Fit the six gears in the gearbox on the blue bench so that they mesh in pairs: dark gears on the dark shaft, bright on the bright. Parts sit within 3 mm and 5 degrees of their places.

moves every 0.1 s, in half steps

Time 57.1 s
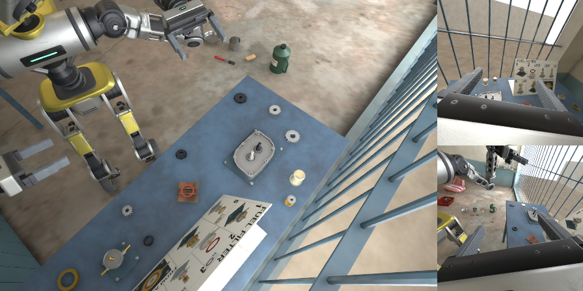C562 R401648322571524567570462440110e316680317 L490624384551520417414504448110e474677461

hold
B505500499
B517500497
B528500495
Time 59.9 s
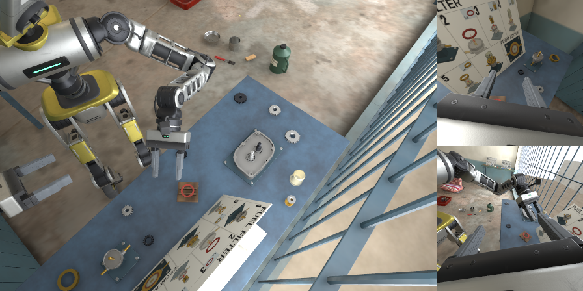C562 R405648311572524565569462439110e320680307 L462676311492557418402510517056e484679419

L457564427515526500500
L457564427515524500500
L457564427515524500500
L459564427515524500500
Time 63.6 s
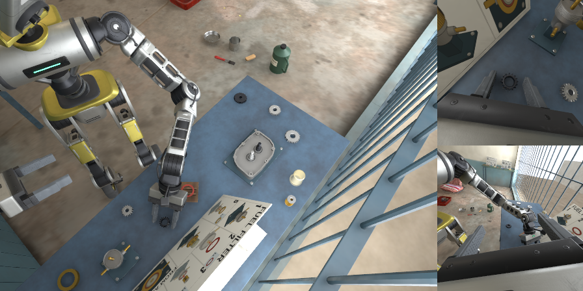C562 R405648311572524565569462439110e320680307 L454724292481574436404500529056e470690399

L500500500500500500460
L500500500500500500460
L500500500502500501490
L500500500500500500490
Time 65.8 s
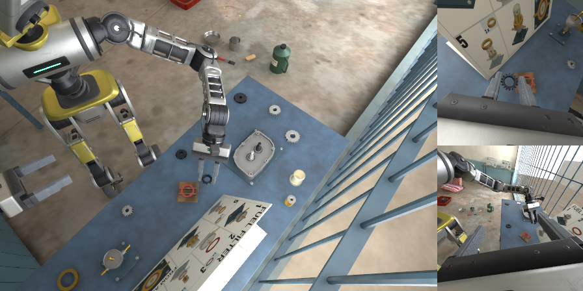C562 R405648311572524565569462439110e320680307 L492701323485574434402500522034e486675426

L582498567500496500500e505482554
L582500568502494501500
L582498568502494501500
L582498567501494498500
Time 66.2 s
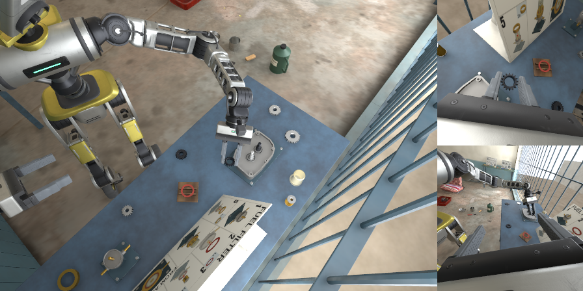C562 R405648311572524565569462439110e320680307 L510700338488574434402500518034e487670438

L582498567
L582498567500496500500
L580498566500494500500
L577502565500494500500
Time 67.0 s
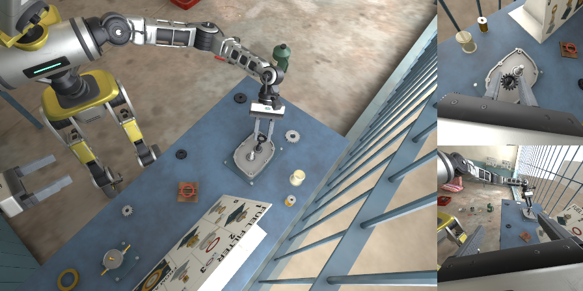C562 R405648311572524565569462439110e320680307 L537704360491574434401499513034e487665443

L502506501
hold
hold
L495500490
L491504481
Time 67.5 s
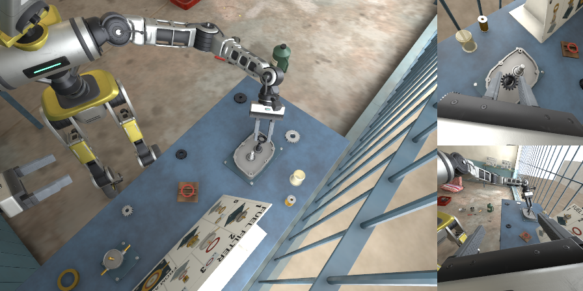C562 R405648311572524565569462439110e320680307 L537704359491574434401500512034e487666443

L492516485
L497526495
L500530500
L500530500
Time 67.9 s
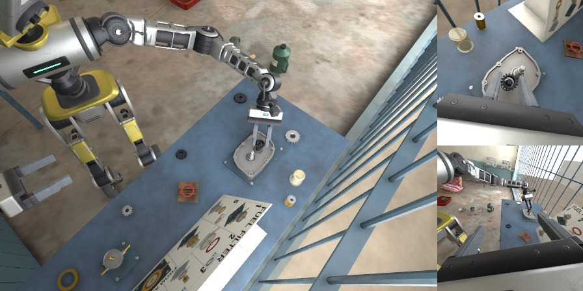C562 R405648311572524565569462439110e320680307 L536708357491574434401500512034e487668441

L498530499
L499526502
L501522502
L500518500
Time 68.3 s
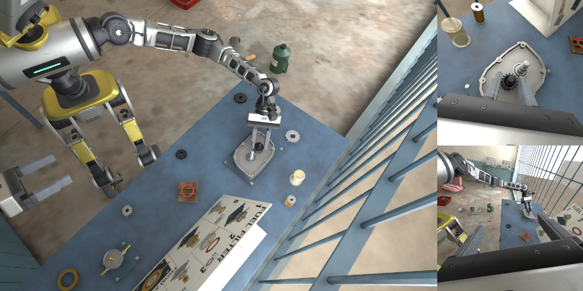C562 R405648311572524565569462439110e320680307 L536715357491574434401500512034e486670441

L498518499
L500516500
hold
L500506500
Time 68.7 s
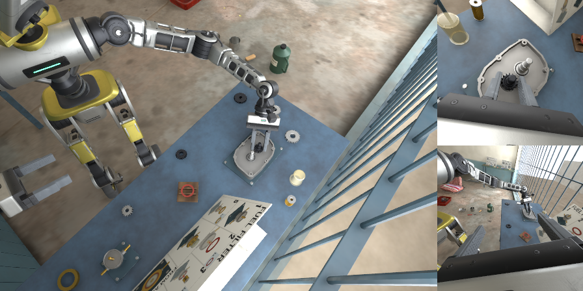C562 R405648311572524565569461439110e320680307 L536717357492574433401500512034e485672440

hold
hold
L500506500500500500510
hold
hold
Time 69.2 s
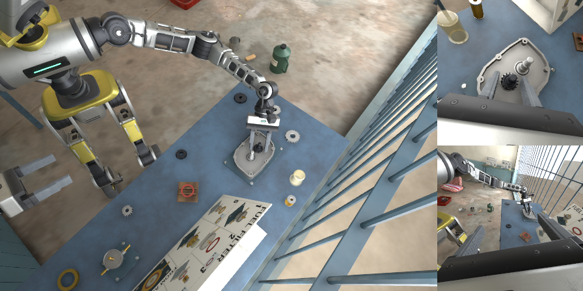C562 R405648311572524565569462439110e320680307 L536718357492574433401500512044e485672440

hold
L500488500
L500466500
L502440501500498500500
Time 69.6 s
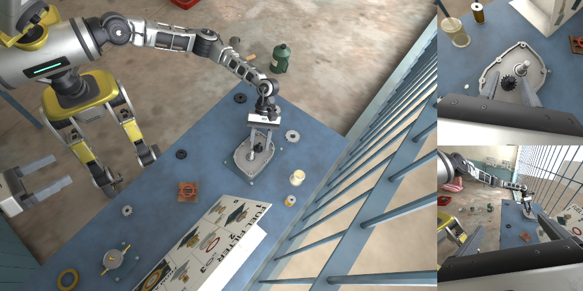C562 R405648311572524565569462439110e320680307 L536713357492574433401500512044e486670441

L506418502500496500500
L515424507500488500536
L526452512500476500500
L535482517500468500500
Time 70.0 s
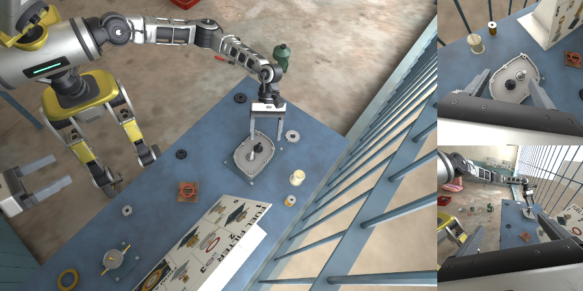C562 R405648311572524565569462439110e320680307 L540700359501574433400500498080e487663445

L538498518500464500500
L538506518500464500500
L538510518500464500500
L538510518500466500500
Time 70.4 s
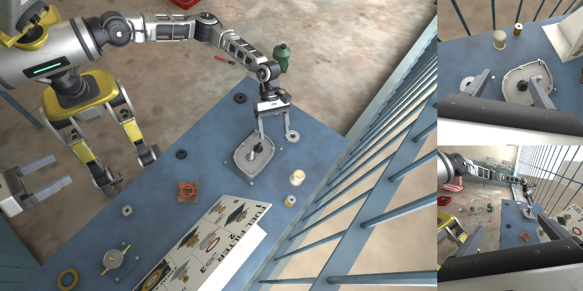C562 R405648311572524565569462439110e320680307 L549701363519574436404500471080e487660449

L538508518500466500500
L538508520500464500500
L538510520500464500500
L538510520500464500500
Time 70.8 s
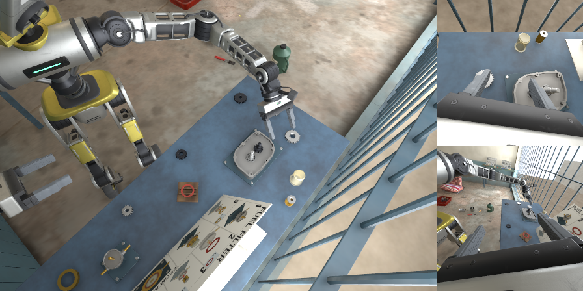C562 R405648311572524565569462439110e320680307 L557703367536574443416499446080e487659450

L540508520501464498500
L537508522501464498500
L537508522500464500500
L535510521500464500500
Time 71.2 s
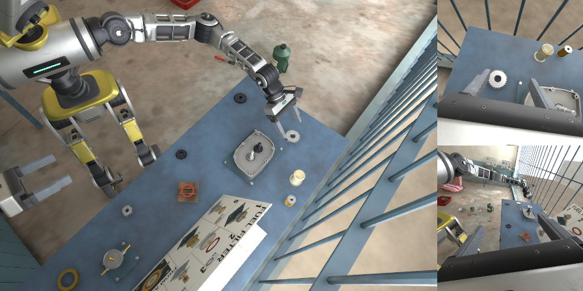C562 R405648311572524565569462439110e320680307 L566705372550574455434500425080e487660448

L535510521500464500500
L535512521500466500500
L532520520500468500500
L523528515500476500500
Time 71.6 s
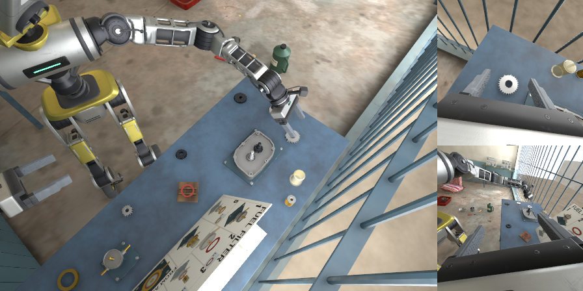C562 R405648311572524565569462439110e320680307 L573709377559574469454500411080e488664443

L512534508500488500500
L504528501
L500514500
hold
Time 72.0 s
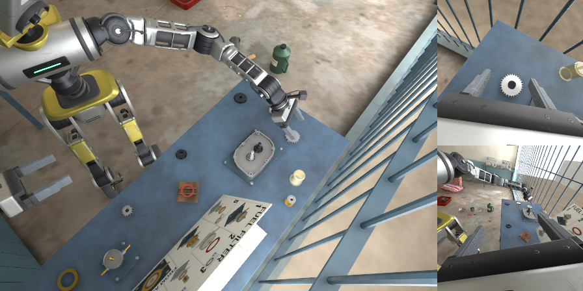C562 R405648311572524565569462439110e320680307 L574713377560574471457500410080e487667441

hold
hold
L497512491
L491526483
L491534487
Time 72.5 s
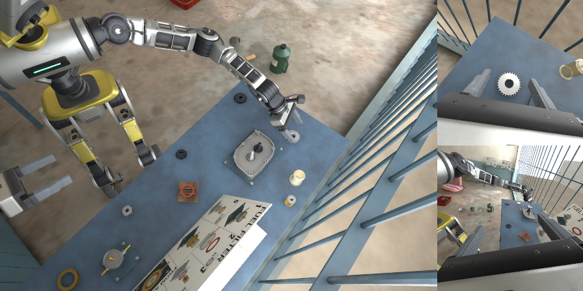C562 R405648311572524565569462439110e320680307 L573717375560574471457500410080e487668440

L497534495
L500530500
L498526499
hold
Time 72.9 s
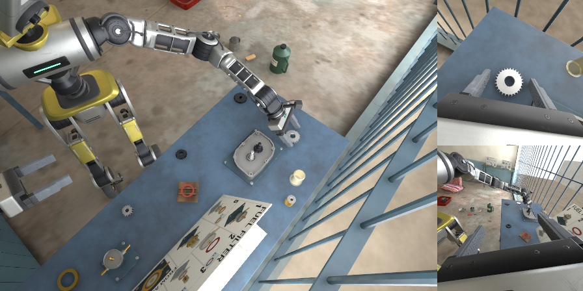C562 R405648311572524565569462439110e320680307 L572723375560574471457500410080e486671438

L500504500
hold
L500500500500502500460
L500500500500502500460
L500500500500500500460
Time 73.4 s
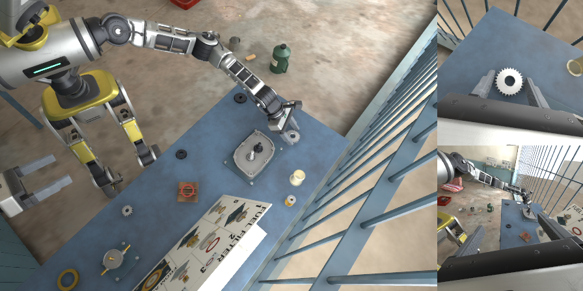C562 R405648311572524565569462439110e320680307 L572723374560574470456500410059e486671438

L500500500500498500490
L500500500500500500490
L500500500500500500490
hold
hold
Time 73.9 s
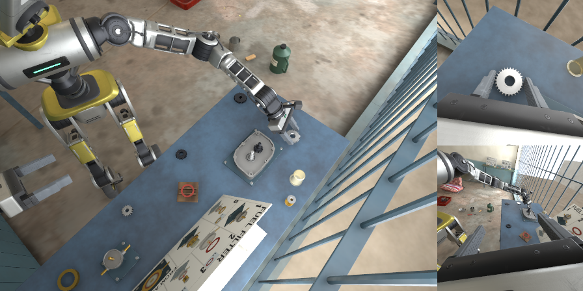C562 R405648311572524565569462439110e320680307 L572723375560574471457500410058e486671438

hold
hold
L500478500
L500454500
L500428500
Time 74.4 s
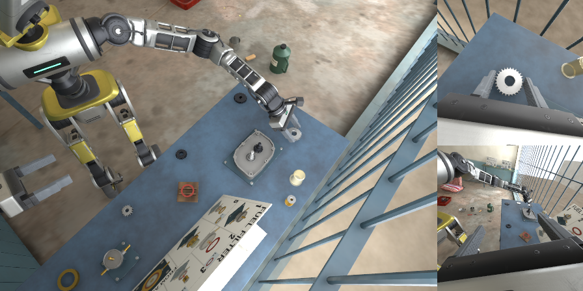C562 R405648311572524565569462439110e320680307 L572717375560574471457500410058e487669439

L492416493500498500500
L474420484500488500500
L452438473500478500500
L434466461500472500500
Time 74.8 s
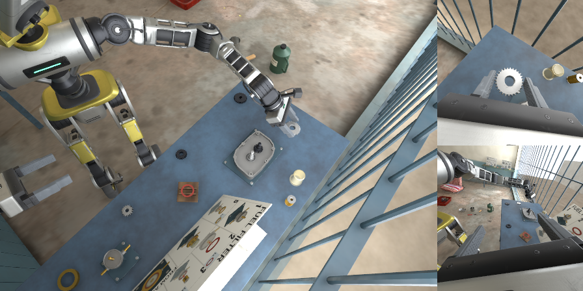C562 R405648311572524566569462439110e320680307 L565701370563574478468500405058e488664441

L423488456500468500500e497530468
L420496455500466500500
L420498455500464500500
L418498454500464500500e495526434
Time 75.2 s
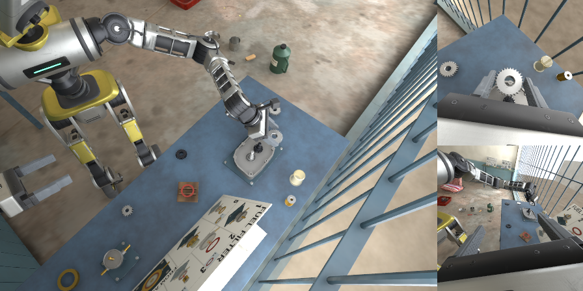C562 R405648311571524566569462439110e320680307 L547700360567574495493500400058e487671432

L418498454500466500500e499508433
L423500458500468500500e501496434
L432506463500472500500e499494439
L458518475500482500500e499494462
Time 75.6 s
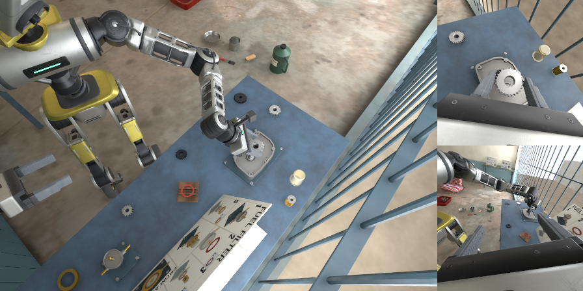C562 R405648311572524565569462439110e320680307 L531701352566574510516500401058e487671418

L482526490e500494485
L496520499e502494499
L500506500500500500500
hold
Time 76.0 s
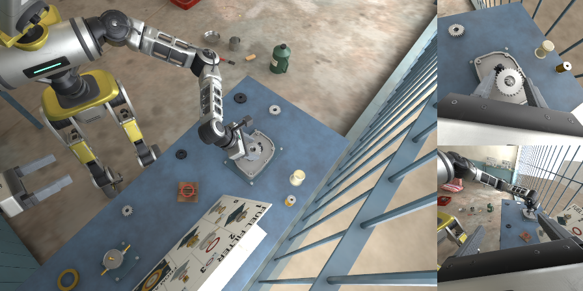C562 R405648311572524565569462439110e320680307 L530704351566574512518500402058e487670416

hold
L501510498
L501522498
L501528498e502496501
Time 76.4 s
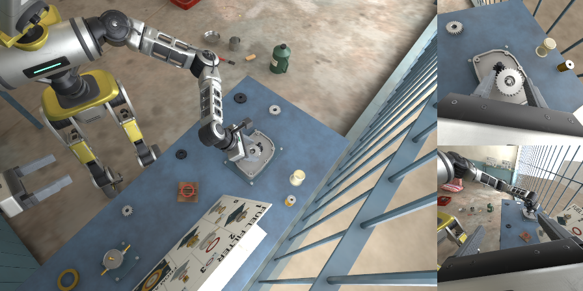C562 R405648311572524565569462439110e320680307 L530708351566574512518500402058e487671416

L500528500e506488502
L500526500e504492501
L498526499e500498500
L500520500
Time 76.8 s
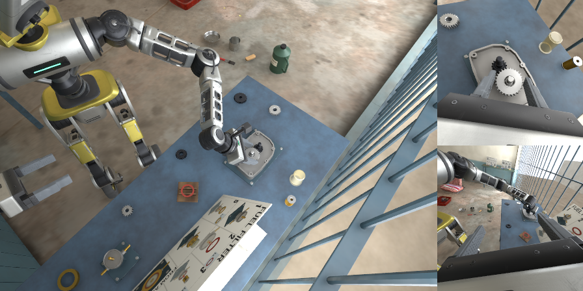C562 R405648311572524565569462439110e320680307 L530713351566574512518500402058e488670416

L500518500
L498516499
L498514499
hold
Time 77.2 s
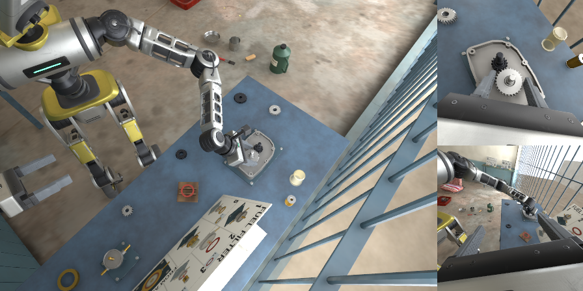C562 R405648311572524565569462439110e320680307 L530717351566574512518500402058e487671416

hold
hold
L500504500499500502510
hold
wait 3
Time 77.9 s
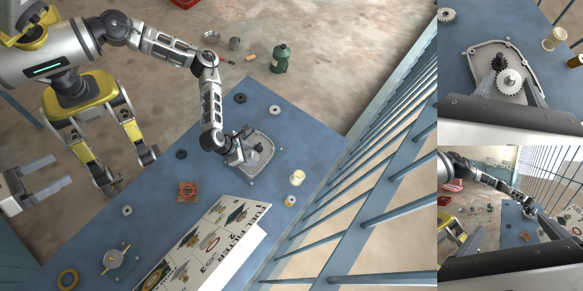C562 R405648311572524565569462439110e320680307 L530717351566574512518500402058e487671416

hold
hold
hold
L500486500
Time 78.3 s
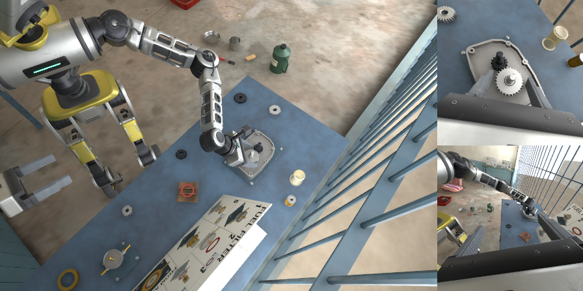C562 R405648311572524565569462439110e320680307 L530717351566575512518500402068e487671416

L500462500e510476501
L498436501500502500496e515462505
L494414500500508500500e514462510
L485424500502518501500e511468520
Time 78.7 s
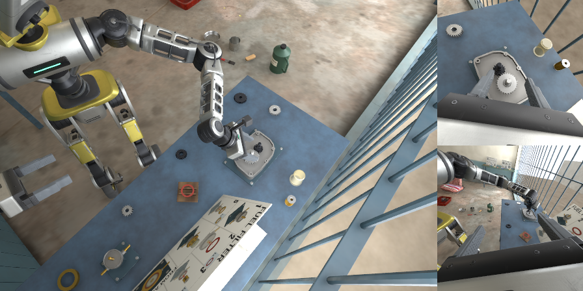C562 R405648311572524566569462439110e320680307 L529702351566575508513500401064e489664418

L475458501502528501500
L468490501502536501500
L466502500502538501500
L465506500502538501500
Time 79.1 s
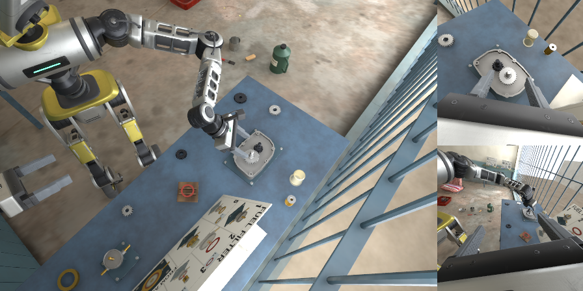C562 R405648311572524566569462439110e320680307 L522699351566575491486501401064e491661426

L465506500501538502500
L465506500501536502500
L465506500500536500500
L464506502500538500500
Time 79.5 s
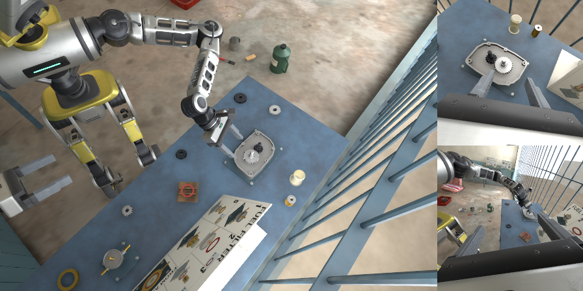C562 R405648311572524566569462439110e320680307 L514700351561575474458502409064e491658436

L464506502501538502500
L464506502501538502500
L462506501501538502500
L462506501502538501500
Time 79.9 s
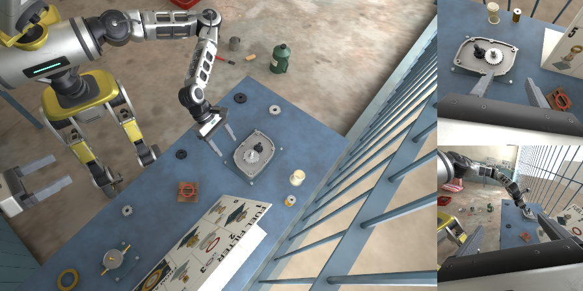C562 R405648311572524566569462439110e320680307 L507701351551576460436502423064e490653445

L462504501502536501500
L462504501499536502500
L461506503499538502500
L461506503502538501500
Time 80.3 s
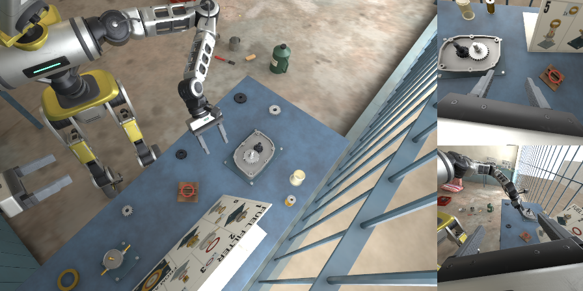C562 R405648311572524566569462439110e320680307 L497703352535577446415502448064e488649451

L461506503502538501500
L461506503501538502500
L461504505501536502500
L460504507502536501500
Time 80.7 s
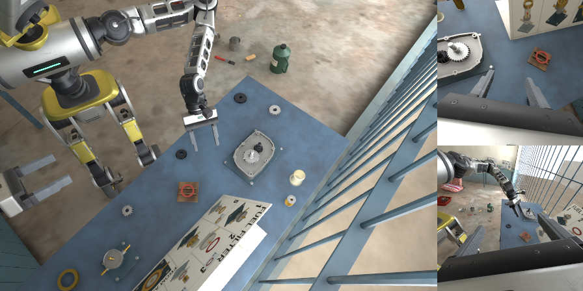C562 R405648311572524565569462439110e320680307 L488704353518578439403502474064e486645455

L461506505500538500500
L461506505499538502500
L460506507501538502500
L460506507502538501500
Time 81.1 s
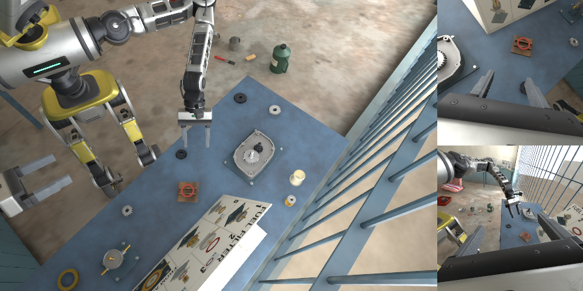C562 R405648311572524565569462439110e320680307 L479705354499578437400501503064e485643458

L460504507502538501500
L460504507502538501500
L460506507502538501500
L460510507501538502500
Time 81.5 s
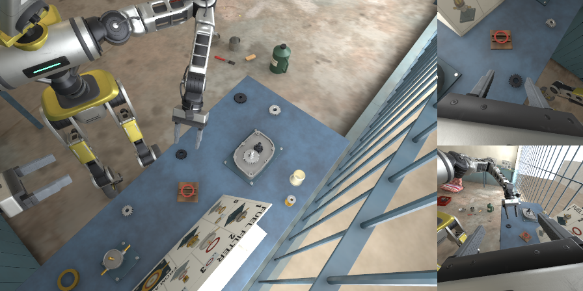C562 R405648311572524565569462439110e320680307 L470706356481579441405500532064e486643457

L462514507499536502500
L471524506500528500500
L484534504500514500500
L495530503500504500500
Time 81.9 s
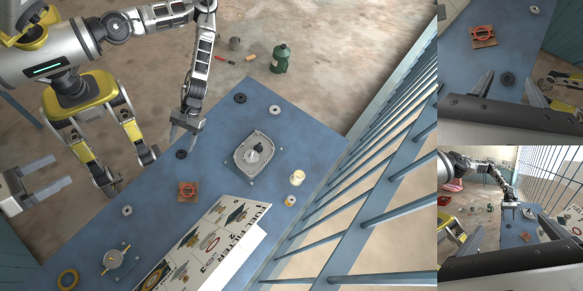C562 R405648311572524565569462439110e320680307 L465712357471578445412500547064e486646455

L499516502
hold
hold
hold
L497512491500502500500
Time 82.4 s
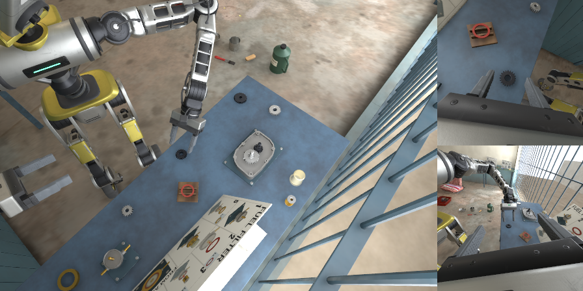C562 R405648311572524565569462439110e320680307 L465713357471579445412500547064e487646455

L493526481
L494534486
L498536493
L499532498
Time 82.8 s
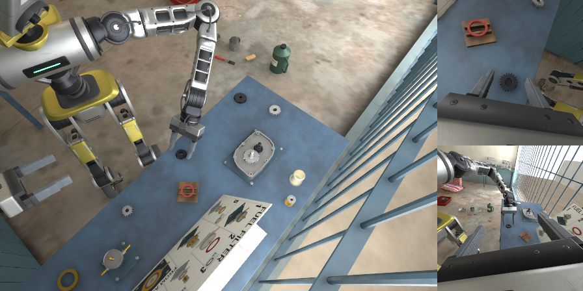C562 R405648311572524565569462439110e320680307 L464720354470578446412500548064e488652451

L500526500
hold
L500504500
L500500500
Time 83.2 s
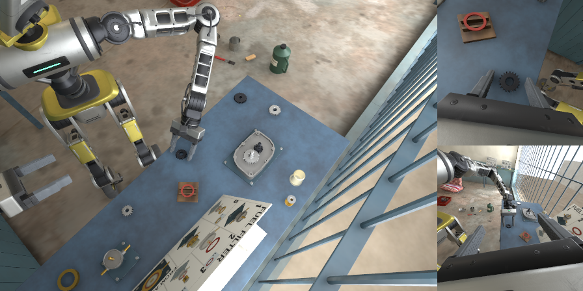C562 R405648311572524565569462439110e320680307 L464724354470578446412500548064e488653450

L500500500500500500460
L500500500500500500460
L500500500500500500460
L500500500500500500460
L500500500500500500490
L500500500500500500490
L500500500500500500490
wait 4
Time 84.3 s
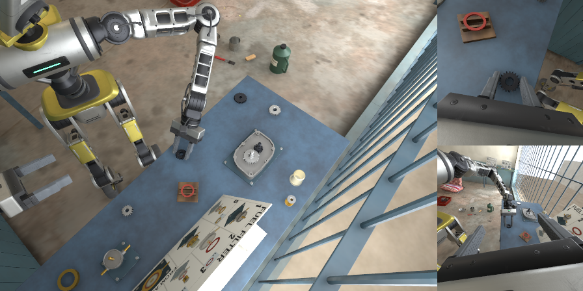C562 R405648311572524565569462439110e320680307 L464724354470578446412500548042e488653450

L500476500
L502448501
L506424500
L515412500500498500500
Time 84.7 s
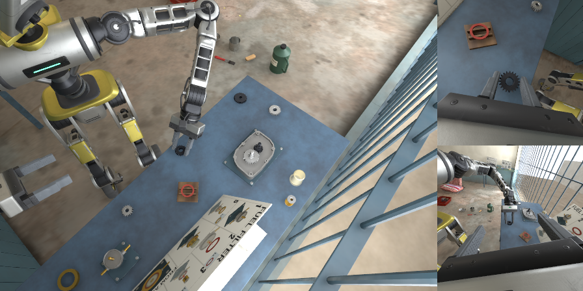C562 R405648311572524565569462439110e320680307 L464713354471579445412500548042e487649453

L546426501502490501500
L577448502500482500500
L598472502500478500500
L605490505500476500500
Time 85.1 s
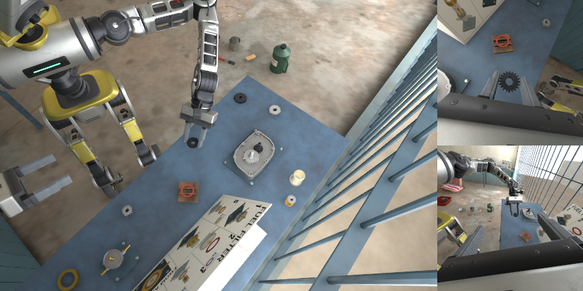C562 R405648311572524565569462439110e320680307 L480701355477579443407500537042e486644456

L608498503500476500500
L610500504500474500500
L609498506501474498500
L607498505499476498500
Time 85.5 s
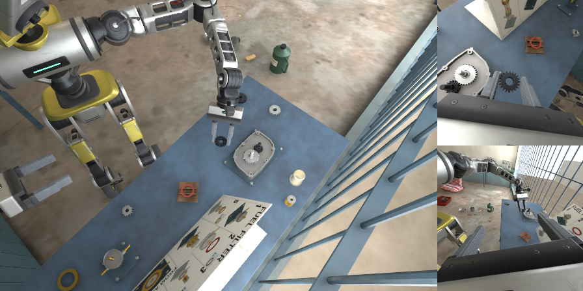C562 R405648311572524565569462439110e320680307 L504701356488579440402499518042e486644456

L607498505498476499500
L607498505500474500500
L603500506501476498500
L593504505501478498500e511514470
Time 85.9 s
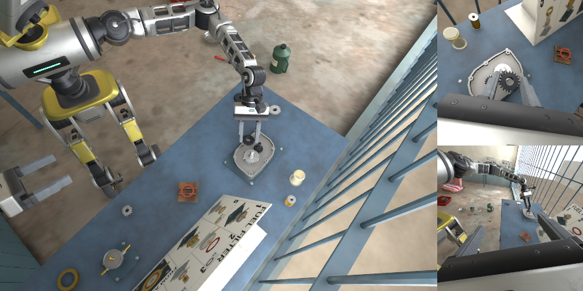C562 R405648311572524565569462439110e320680307 L527701357500579438400499500042e488649451

L560516503501486498500
L527524500501494498500
L508522500
L502508501500498500500
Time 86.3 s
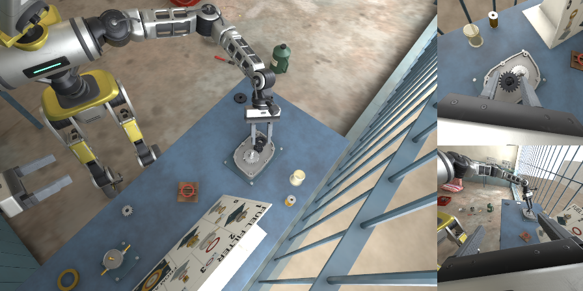C562 R405648311572524565569462439110e320680307 L536705357504579439400500493042e489651447

hold
hold
hold
L498510499
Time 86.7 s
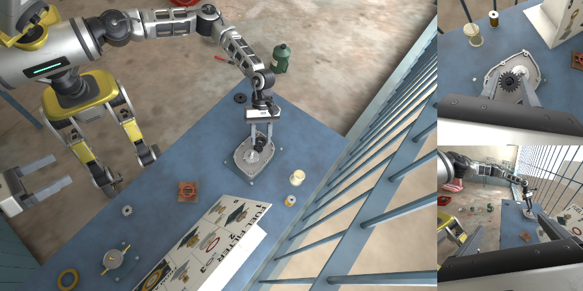C562 R405648311572524565569462439110e320680307 L536705357505579439400500493042e489651447

L498522499
L500528500
L500526500
L500522500
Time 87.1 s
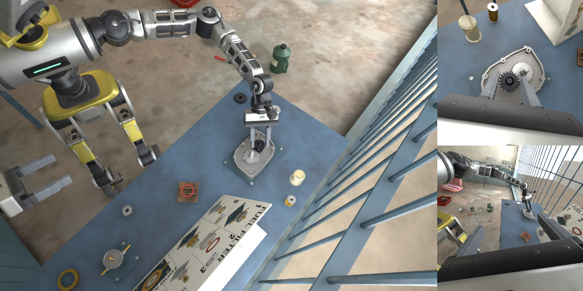C562 R405648311572524565569462439110e320680307 L536711357504579439400500493042e489652446

L500516500
L498516499
L500514500
L500508500
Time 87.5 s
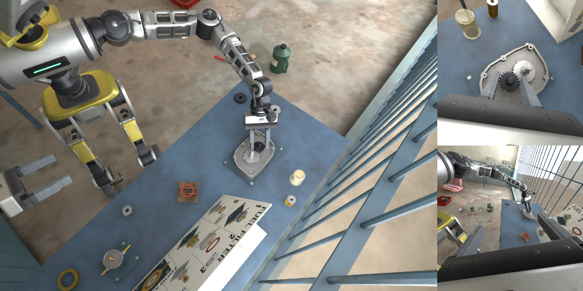C562 R405648311572524565569462439110e320680307 L536714357505579439400500493042e489653445

hold
hold
L500502500500500500510
hold
hold
